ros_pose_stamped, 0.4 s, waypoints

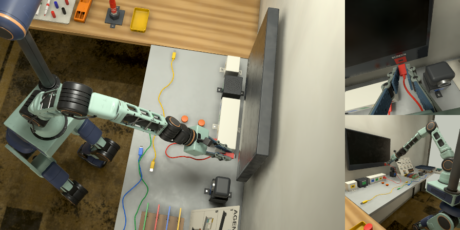R 688 270 204, 73 33 -61, 41 -91 0, 20. Base. Camera 735 -241 1721, -18 32 -93, 83 56 3
pose: {position: {x: 0.6877, y: 0.2702, z: 0.2037}, orientation: {x: -0.877, y: -0.186, z: -0.433, w: 0.094}}
gripper: {position: 0.0198}
base: {forward: 0.0000, left: 0.0000, turn_left: 0.000}

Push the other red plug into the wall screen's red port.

pose: {position: {x: 0.7004, y: 0.2778, z: 0.2020}, orientation: {x: -0.875, y: -0.188, z: -0.435, w: 0.099}}
gripper: {position: 0.0000}
base: {forward: 0.0000, left: -0.0001, turn_left: 0.000}
